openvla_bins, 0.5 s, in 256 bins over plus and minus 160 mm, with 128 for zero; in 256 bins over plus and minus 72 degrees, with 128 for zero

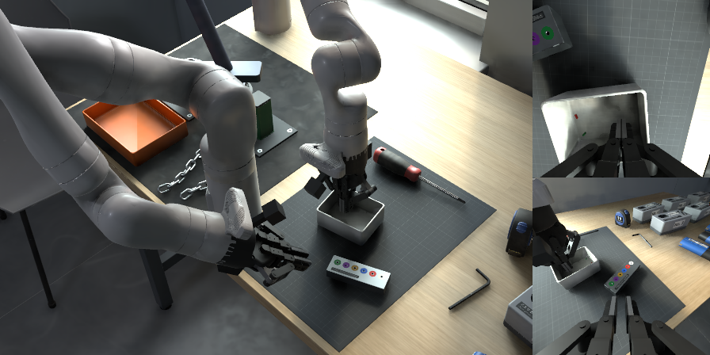R 47 131 1128, 81 26 53, 22 70 -68, 11. L 147 43 1285, 8 70 71, -71 -46 53, 0. Camera 981, -8 -70 -71

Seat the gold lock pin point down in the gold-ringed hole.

128 128 128 128 128 128 33 126 106 107 128 128 128 0
